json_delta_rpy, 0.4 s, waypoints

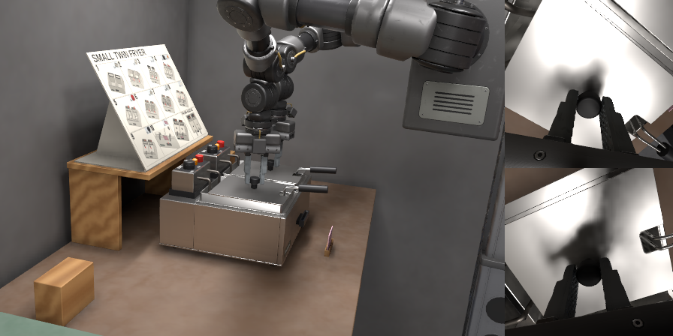R 509 -107 969, 0 0 -100, -100 1 0, 26. L 484 65 969, 0 0 -100, -86 -51 0, 26. Base. Camera 0 1235 1378, 37 -88 -29, -91 -40 6

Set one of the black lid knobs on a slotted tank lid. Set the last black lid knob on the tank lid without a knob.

{"right": {"position": {"x": 0.5, "y": 0.1, "z": -0.3}, "rotation": {"roll": -0.1, "pitch": 0.4, "yaw": -57.7}, "grip": 0.20}, "left": {"position": {"x": 0.5, "y": 0.4, "z": -1.2}, "rotation": {"roll": -0.2, "pitch": 0.3, "yaw": -53.9}, "grip": 0.20}, "base": {"forward": 0.1, "left": 0.0, "turn_left": 0.0}}
